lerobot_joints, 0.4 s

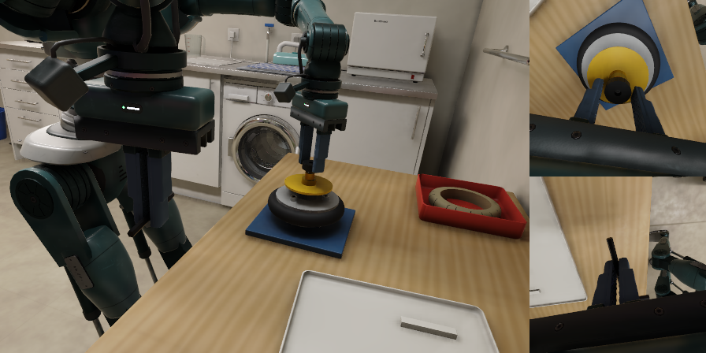R joints 50 97 -55 121 92 -84 115, 317 -430 193, -1 0 -100, -100 0 1, 6. L joints 91 0 -104 76 -85 76 112, 452 -69 136, 0 -1 -100, -60 80 -1, 38. Torso joints 438. Base. Camera 477 -728 371, -15 91 -38, 98 19 6
{"right_j1.pos": 49.9, "right_j2.pos": 97.0, "right_j3.pos": -55.1, "right_j4.pos": 120.7, "right_j5.pos": 91.5, "right_j6.pos": -83.8, "right_j7.pos": 115.3, "right_grip.pos": 5, "left_j1.pos": 90.9, "left_j2.pos": 0.1, "left_j3.pos": -104.2, "left_j4.pos": 76.2, "left_j5.pos": -85.4, "left_j6.pos": 75.9, "left_j7.pos": 112.3, "left_grip.pos": 34, "t1.pos": 437.8, "forward.pos": 0.0, "left.pos": 0.0, "turn_left.pos": 0.0}

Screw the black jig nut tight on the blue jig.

{"right_j1.pos": 49.9, "right_j2.pos": 97.0, "right_j3.pos": -55.1, "right_j4.pos": 120.7, "right_j5.pos": 91.5, "right_j6.pos": -83.9, "right_j7.pos": 115.3, "right_grip.pos": 0, "left_j1.pos": 91.0, "left_j2.pos": 0.1, "left_j3.pos": -104.5, "left_j4.pos": 76.1, "left_j5.pos": -84.9, "left_j6.pos": 75.7, "left_j7.pos": 130.4, "left_grip.pos": 2, "t1.pos": 437.8, "forward.pos": 0.0, "left.pos": 0.0, "turn_left.pos": 0.0}
